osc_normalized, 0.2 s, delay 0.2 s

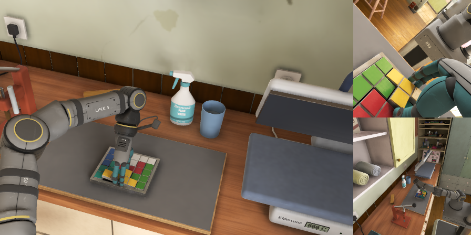R 458 -37 908, 0 1 -100, -100 -4 -1, 48, tips 13 14 104, 18 75 107, 3 73 106. Base. Camera -159 -302 1656, 76 16 -62, 26 -96 8

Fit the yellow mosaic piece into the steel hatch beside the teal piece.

[-0.006, 0.014, 0.097, 0.006, -0.031, -0.001, -0.65, 0.000, -0.065, 0.000, 0.000, 0.044, -0.013, 0.000, 0.025, 0.000, 0.000, 0.000, 0.000]
